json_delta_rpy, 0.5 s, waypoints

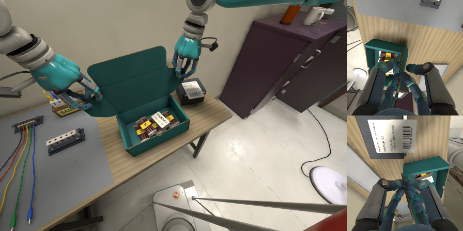R 499 -163 184, 1 20 -98, -66 74 14, 10, tips 0 -12 122, 8 0 120, 0 12 122, -8 0 120. L 445 137 197, 7 -18 -98, 37 92 -15, 19, tips 0 12 121, 18 0 123, 0 -21 124, 4 0 105. Base. Head -17 53. Camera 143 -23 439, 57 -18 -80, -30 -95 0

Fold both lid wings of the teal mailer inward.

{"right": {"position": {"x": -14.8, "y": 3.4, "z": 0.7}, "rotation": {"roll": 0.1, "pitch": 0.1, "yaw": -22.5}, "grip": 0.00, "thumb": {"thumb_x": 0.0, "thumb_y": 7.8, "thumb_z": -4.4}, "index": {"index_x": -7.6, "index_y": 0.0, "index_z": -4.3}, "middle": {"middle_x": 0.0, "middle_y": -12.3, "middle_z": -6.1}, "ring": {"ring_x": 7.8, "ring_y": 0.0, "ring_z": -4.3}}, "left": {"position": {"x": -12.0, "y": -9.1, "z": -11.4}, "rotation": {"roll": 0.2, "pitch": -0.4, "yaw": 22.9}, "grip": 0.00, "thumb": {"thumb_x": 0.0, "thumb_y": -4.0, "thumb_z": -2.5}, "index": {"index_x": -15.4, "index_y": 0.0, "index_z": -7.9}, "middle": {"middle_x": 0.0, "middle_y": 17.6, "middle_z": -8.6}, "ring": {"ring_x": -13.3, "ring_y": 0.0, "ring_z": 13.9}}, "base": {"forward": 0.2, "left": 0.0, "turn_left": 0.0}}
